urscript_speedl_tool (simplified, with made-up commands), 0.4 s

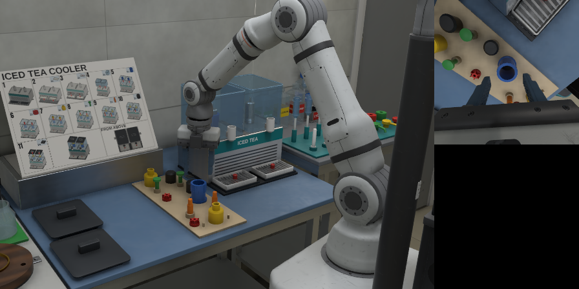R -40 586 1358, 0 100 0, 99 0 -17, 58. Camera 691, 1 35 94, 100 -2 0

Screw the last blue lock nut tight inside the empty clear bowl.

speedl(in_tool([0.001, 0.000, 0.043, 0.00, 0.00, 0.00]), a=5)
rq_move(121)
